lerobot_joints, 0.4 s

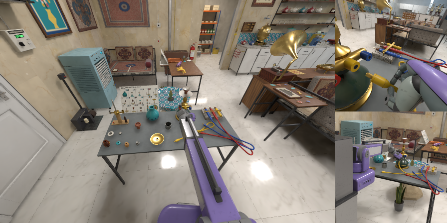R joints -9 83 150 -41 -58 108, 805 18 127, 47 13 -87, 26 -97 0, 0, tips 18 38 104, 19 58 105, 7 33 70, -8 29 64, -17 31 56. Torso joints 629. Base. Camera 41 176 858, 76 4 -65, 5 -100 0
{"j1.pos": -8.8, "j2.pos": 83.4, "j3.pos": 150.4, "j4.pos": -40.7, "j5.pos": -58.0, "j6.pos": 108.2, "grip.pos": 0, "thumb_x.pos": 17.5, "thumb_y.pos": 37.7, "thumb_z.pos": 103.8, "index_x.pos": 19.1, "index_y.pos": 57.8, "index_z.pos": 104.8, "middle_x.pos": 6.6, "middle_y.pos": 32.8, "middle_z.pos": 70.1, "ring_x.pos": -8.0, "ring_y.pos": 28.8, "ring_z.pos": 64.1, "little_x.pos": -16.9, "little_y.pos": 30.6, "little_z.pos": 56.5, "t1.pos": 629.2, "forward.pos": 0.0, "left.pos": 0.0, "turn_left.pos": 0.0}

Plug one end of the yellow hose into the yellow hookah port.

{"j1.pos": -8.9, "j2.pos": 83.3, "j3.pos": 161.4, "j4.pos": -41.0, "j5.pos": -58.5, "j6.pos": 108.8, "grip.pos": 0, "thumb_x.pos": 20.7, "thumb_y.pos": 58.6, "thumb_z.pos": 89.0, "index_x.pos": 23.8, "index_y.pos": 36.9, "index_z.pos": 86.8, "middle_x.pos": 6.6, "middle_y.pos": 32.7, "middle_z.pos": 70.5, "ring_x.pos": -8.6, "ring_y.pos": 29.3, "ring_z.pos": 62.4, "little_x.pos": -16.7, "little_y.pos": 31.0, "little_z.pos": 57.6, "t1.pos": 629.2, "forward.pos": 0.0, "left.pos": 0.1, "turn_left.pos": 0.0}
